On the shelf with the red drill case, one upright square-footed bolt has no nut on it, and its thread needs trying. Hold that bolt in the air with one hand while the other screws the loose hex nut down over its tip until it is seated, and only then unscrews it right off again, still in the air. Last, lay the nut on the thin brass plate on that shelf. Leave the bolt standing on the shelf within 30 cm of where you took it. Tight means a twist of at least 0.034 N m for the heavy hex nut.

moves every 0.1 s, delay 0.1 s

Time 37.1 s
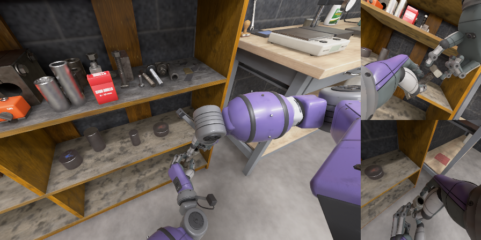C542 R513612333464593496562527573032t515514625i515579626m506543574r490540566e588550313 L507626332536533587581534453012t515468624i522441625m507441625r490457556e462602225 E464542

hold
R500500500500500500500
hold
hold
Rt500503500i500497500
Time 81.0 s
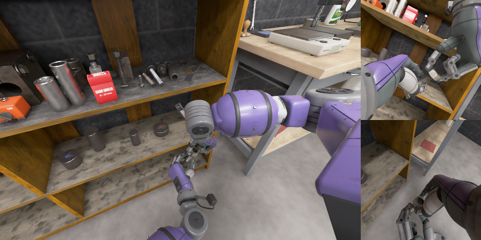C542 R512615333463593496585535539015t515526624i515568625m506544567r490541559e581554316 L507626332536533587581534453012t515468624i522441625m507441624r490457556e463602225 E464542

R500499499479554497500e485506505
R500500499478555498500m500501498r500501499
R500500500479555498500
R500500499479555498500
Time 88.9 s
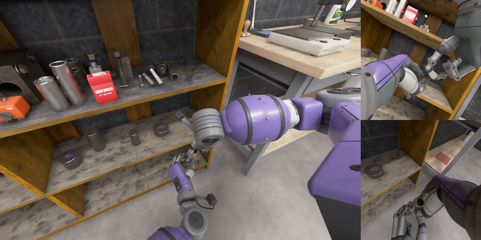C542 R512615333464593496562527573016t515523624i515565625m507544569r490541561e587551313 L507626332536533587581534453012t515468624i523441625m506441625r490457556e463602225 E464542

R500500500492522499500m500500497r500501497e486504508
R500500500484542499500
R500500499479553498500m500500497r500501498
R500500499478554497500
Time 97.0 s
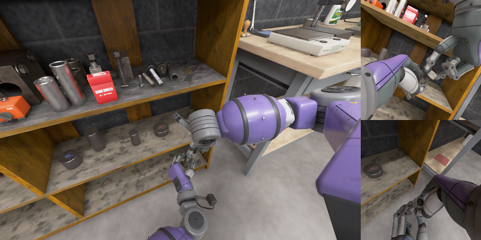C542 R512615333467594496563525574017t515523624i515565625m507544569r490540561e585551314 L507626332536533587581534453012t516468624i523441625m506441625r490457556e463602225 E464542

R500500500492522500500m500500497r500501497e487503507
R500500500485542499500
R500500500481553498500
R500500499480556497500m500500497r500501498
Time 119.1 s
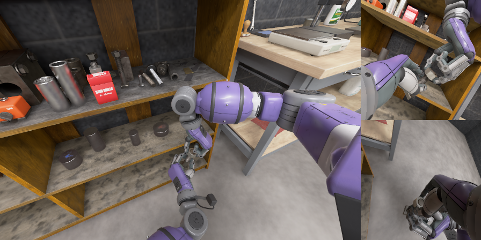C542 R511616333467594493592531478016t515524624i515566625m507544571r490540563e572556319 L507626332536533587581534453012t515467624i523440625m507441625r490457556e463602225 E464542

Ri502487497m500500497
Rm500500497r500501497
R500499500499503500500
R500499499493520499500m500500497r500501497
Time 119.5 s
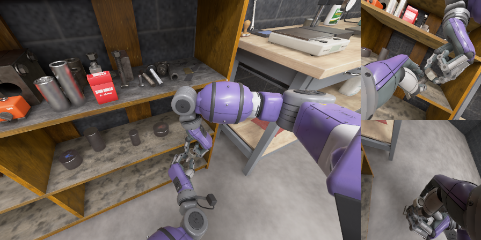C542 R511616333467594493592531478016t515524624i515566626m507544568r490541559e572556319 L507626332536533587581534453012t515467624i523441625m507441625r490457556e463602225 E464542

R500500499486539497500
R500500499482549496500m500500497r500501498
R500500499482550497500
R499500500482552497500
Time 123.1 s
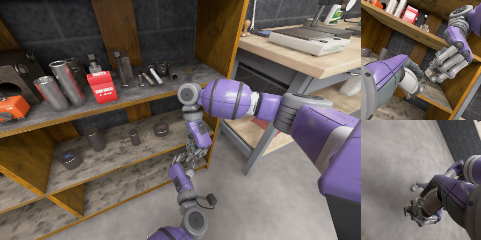C542 R511616332466594493574522436017t516524625i515566625m507545562r490543556e572558319 L507626332536533587581534453012t515467623i523440625m506441625r490457556e463602225 E464542

R501499501518451503500
R500499501517451504500t499512497
R500499500518450504500e516488497
R500500500518450503500
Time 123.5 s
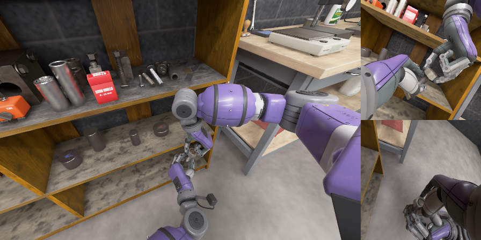C542 R511616333466594493594534507017t516524624i515566625m507545562r490543556e574556319 L507626332536533587581534453012t515467623i523441625m506441625r490457556e463602225 E464542

R500499501518451503500
R500499500516453503500
R501499500510470502500
R501500500504488501500
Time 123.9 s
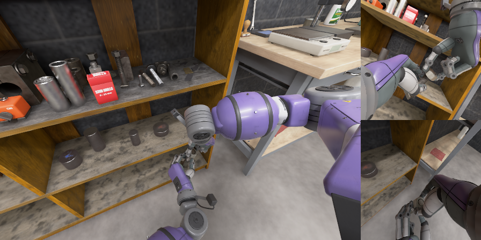C542 R511616333467594493566528570017t515523624i515566625m507545562r490543556e583552316 L507626332536533587581534453012t515467623i523441625m506441625r490457556e463602225 E464542

R500500500
hold
Rt500510498i502491498
Rt500503499i501497499
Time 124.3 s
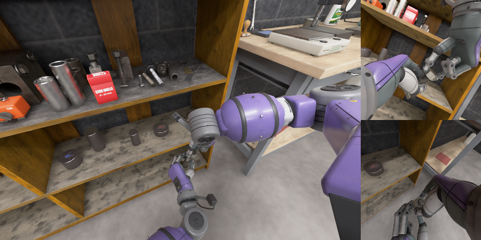C542 R511616333467594493562527574017t515523624i515566625m507545562r490543556e585551315 L507626331536533587581535453012t515467623i523441625m506441625r490457556e463602225 E464542

Rt500499500i500501500
Rt500499500
Rt500498500i500502500
Rt500498500i500502500
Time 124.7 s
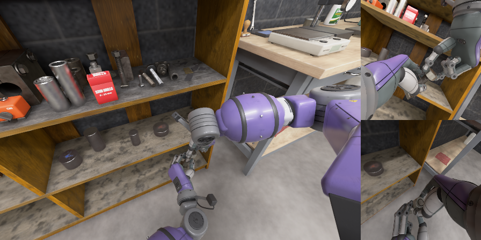C542 R511616333467594493562527573020t515522624i515568625m507545562r490543556e585551315 L507626332536533587581534453012t515467623i523441625m506441625r490457556e463602225 E464542

Rt500495500i500507500m500499502r500499502
Rt500491500i500511500m500499506r500499505
Rt500494500i500509500m500498507r500497506
Rt500497500m500499507r500498506
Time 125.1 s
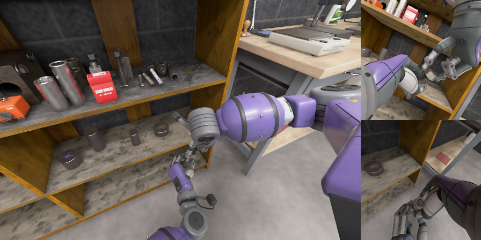C542 R511616333467594493562527573030t515515624i515576626m507544566r490542559e585551315 L507626332536533587581534453012t515467623i523441625m506441625r490457556e463602225 E464542

Rm499500506r500499505
Rr500500504
hold
Rm500500501
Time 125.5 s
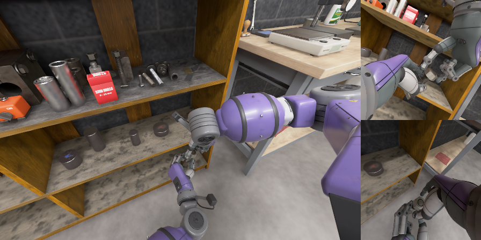C542 R511616333467594493562527573032t515514624i515579625m506543573r490540565e585551315 L507626332536533587581534453012t515467623i523441625m506441625r490457556e463602225 E464542

R500500500499504500500
R500500500493521499500
R500500500486539497500
R499500500482549496500
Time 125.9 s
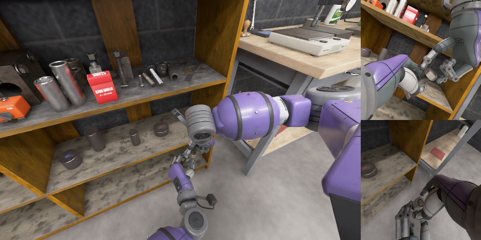C542 R511616333466594493575531559032t515514624i515579625m506543574r490540566e583552316 L507626332536533587581534453012t515467623i523441625m506441625r490457556e462602225 E464542

R499500499481552496500e475509509
R500500499482552496500
R500499499482551496500e487500506
R500500499482551496500
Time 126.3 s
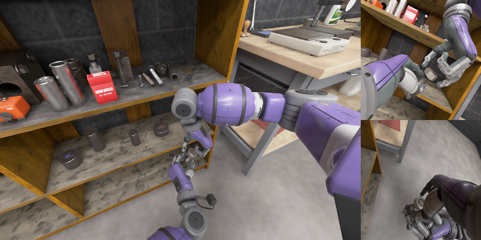C542 R511616333466594493594533494032t515514624i515579625m506543574r490540566e573556319 L507626332536533587581534453012t515467623i523441625m506441625r490457556e463602225 E464542

R500499500482552496500
R500500500481552496500
R500500500481552497500e508501496
R500500499482552497500
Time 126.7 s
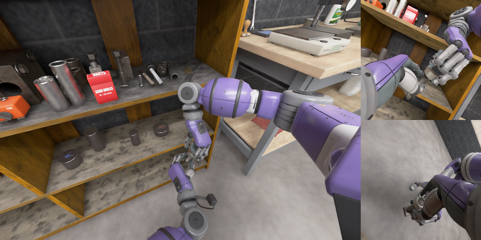C542 R511616333467594493558514420032t515514624i515579625m506543574r490540566e572557320 L507626332536533587581534453012t515467623i523441625m506441625r490457556e463602225 E464542

R501500499482552496500
R500500499482552496500
R500500500482551497500
R500500500482552497500
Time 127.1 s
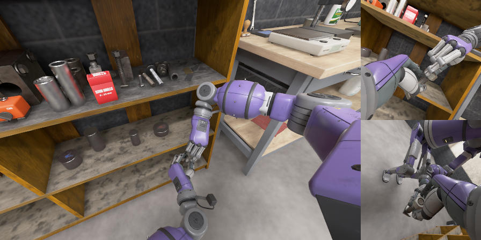C542 R511616332467594493487489401032t515514624i515579625m506543574r490540566e579557316 L507626332536533587581534453012t515467623i523441625m506441625r490457556e463602225 E464542

R501500500483548497500
R501500500489531498500
hold
R499500499
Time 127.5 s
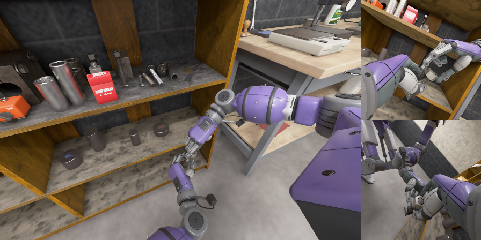C542 R511616333467594493438473427032t515514624i515579625m506543574r490540566e590553311 L507626332536533587581534453012t515467623i523441625m506441625r490457556e462602225 E464542

hold
Rt500503500i500497500 Lt504477491m499511494
R500500499t500505500i500495500
R500500499500500500500t500505500i500495500
R500500499t500505500i500495500
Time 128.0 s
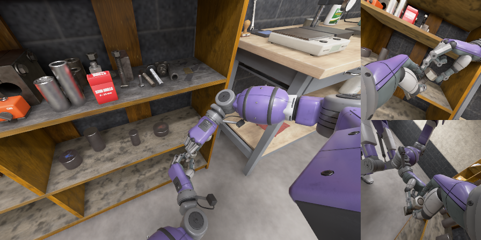C542 R511616333467594493438473427029t515516625i515577626m506543574r490540566e590553310 L507626332536533587581534453012t515468623i523441625m506441625r490457556e463602225 E464542

Rt500504500i500495500
Rt500504500i500495500
Rt500504500i500494500
Rt500504500i500494500
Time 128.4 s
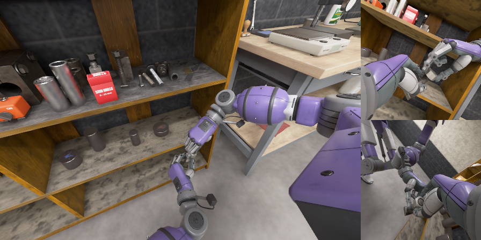C542 R511616332467594493438473427021t515521625i515571626m506543574r490540566e590553310 L507626332536533587581534453012t515468623i523441625m506441625r490457556e463602225 E464542

Rt500505500i500494500
Rt500502499i500497499
Rt500506499i501493498m500500499r500500499
Rt500510498i501489497m500500497r500500497
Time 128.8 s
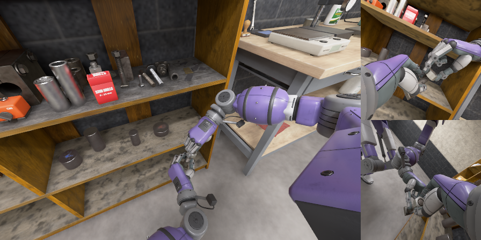C542 R511616332467594493438473427017t515523625i515568626m506543574r490540566e590553310 L507626332536533587581534453012t515468623i523441625m506441625r490457556e463602225 E464542

Rt501512497i502488497
Rt501513497m500500497r500500497
Ri502488497m500500497r500500497
Rm500500497
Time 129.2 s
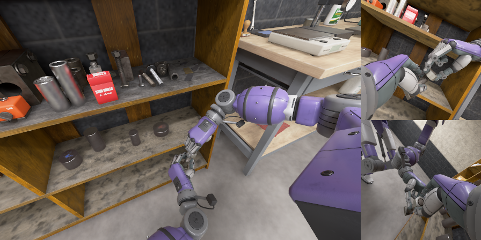C542 R511616332467594493438473427015t515524624i516567625m506543570r490540562e590553310 L507626332536533587581534453012t515468623i523441625m506441624r490457556e463602225 E464542

R500500500501497501500m500500497r500501497
R500500500507480502500
R500500500514461503500m500500497r500501497
R500500500518450503500
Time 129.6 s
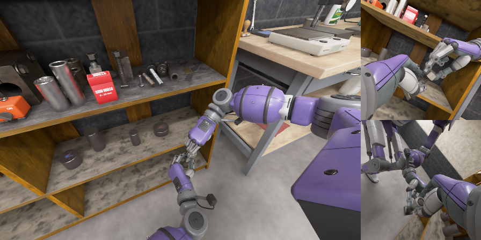C542 R511616332466594493453477415015t515524624i516567625m506543567r490541559e588554311 L507626332536533587581535453012t515468623i523441625m506441624r490457556e462602225 E464542

R501500500519448503500
R501499500519448503500i501488497m500501498r500501498
R501500500519447503500
R501500500518448503500
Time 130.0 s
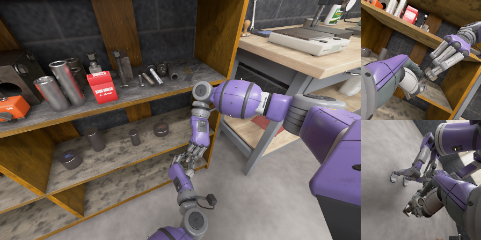C542 R511616332466594493524502403016t515524624i516567625m506544564r490542556e577558317 L507626332536533587581534453012t515468623i523441625m506441624r490457556e463602225 E464542

R501500500518449503500
R500499501519448503500
R500499501519448503500
R500500500518448503500 Lt502476491m500509496
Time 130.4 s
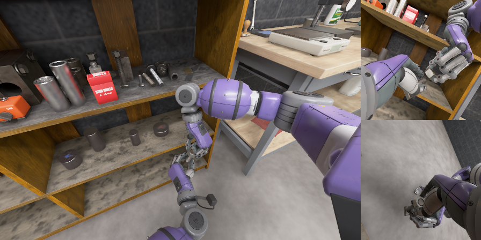C542 R511616333466594493581525448016t515524624i515567625m506544563r490542556e572557319 L507626332536533587581535453012t515468623i523441625m506441624r490457556e463602225 E464542

R501500500518448503500e510490499
R501500501518449504500
R500499501518449504500
R500500500518449503500
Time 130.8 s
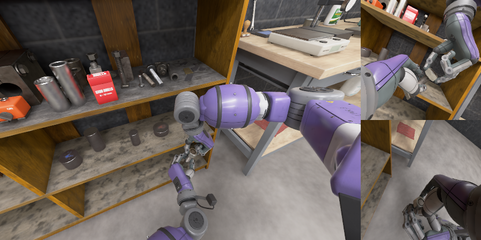C542 R511616333466594493591534523016t515524624i515567625m506544563r490542556e575554319 L507626332536533587581534453012t515468624i523441625m506441625r490457556e463602225 E464542

R500499500517452503500
R500499500511469502500
hold
hold
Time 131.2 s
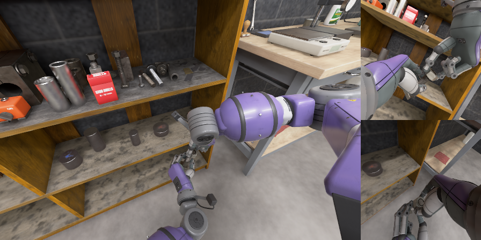C542 R511616333467594493562527573016t515524624i515567625m506544563r490542556e584550315 L507626332536533587581534453012t515468624i523441625m506441625r490457556e463602225 E464542

hold
R501500500500500500500
hold
Rt501506499i501494499
Rt499500500i500500501
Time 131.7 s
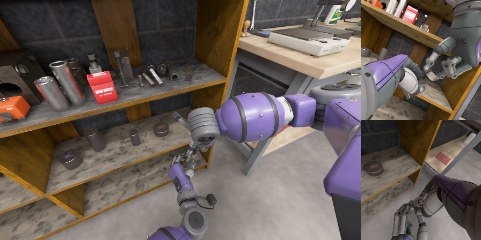C542 R511616333467594493562527573016t515524624i515567625m506544563r490542556e585550315 L507626332536533587581534453012t514468624i523441625m506441625r490457556e463602225 E464542

Rt500499500i500501500
Rt500498500i500501500
Rt500498500i500502499
Rt500498500i500503500
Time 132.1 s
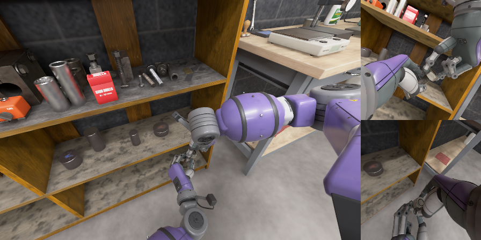C542 R511616333467594493562527573019t515522624i515568626m506544563r490542556e585550315 L507626332536533587581534453012t514468623i523441625m506441625r490457556e463602225 E464542

Rt500492500i500509500m500499504r500499504 Lt504476491m499510495
Rt500492500i500509500m500500506r500499505
Rt500495500m500500506r500499505
Rm500500506r500499506
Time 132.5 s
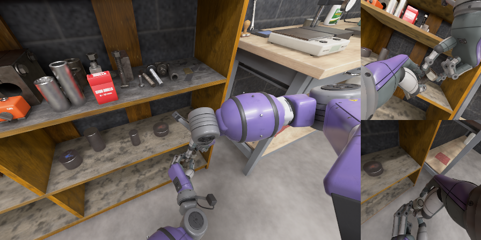C542 R511616333467594493562527573029t515516625i515576626m506543567r490541559e585550315 L507626332536533587581534453012t514468624i523441625m505441625r490457556e463602225 E464542

Rm500500505
Rr500499504
hold
Rm500500501
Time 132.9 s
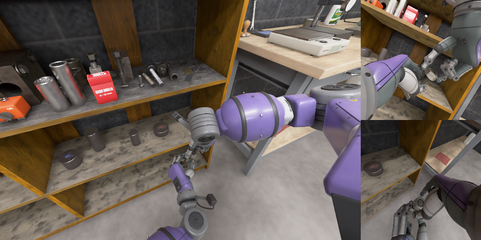C542 R511616333467594493562527573032t515514624i515579626m506544574r490540565e585550315 L507626332536533587581534453012t514468624i523441625m505441625r490457556e463602225 E464542

R499500500496511500500
R500500500489531498500
R500500500484546497500e473509512
R500500499482552496500
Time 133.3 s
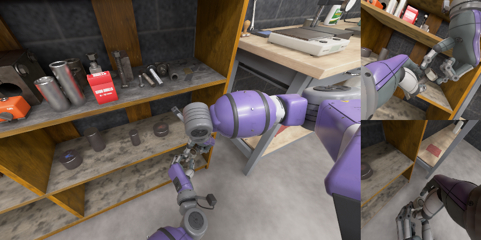C542 R511616333467594493580532550032t515514624i515579626m506544574r490540566e582552316 L507626332536533587581534453012t514468624i523441625m505441625r490457556e463602225 E464542

R500499499482552496500
R500499499482551496500
R500500500481551496500
R500500500481551496500
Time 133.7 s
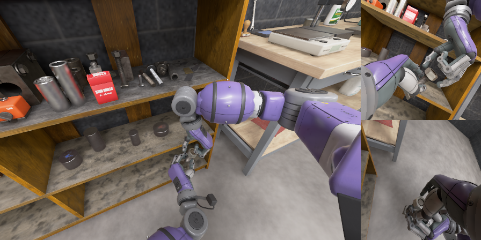C542 R511616333467594494592531474032t515514625i515579626m506544574r490540566e573555320 L507626332536533587581534453012t514468624i523441625m505441625r490457556e463602225 E464542

R500500500482551496500
R499500499482551496500
R500500499482552497500
R500500500482552497500
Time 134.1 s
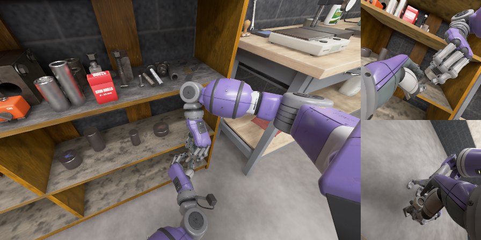C542 R511616332467594493549511414032t515514625i515579626m506544574r490540566e572558319 L507626332536533587581534453012t514468624i523441625m505441625r490457556e463602225 E464542

R501499500482551496500e522496491
R500500500482551496500
R500500500482552497500
R500500499482552497500
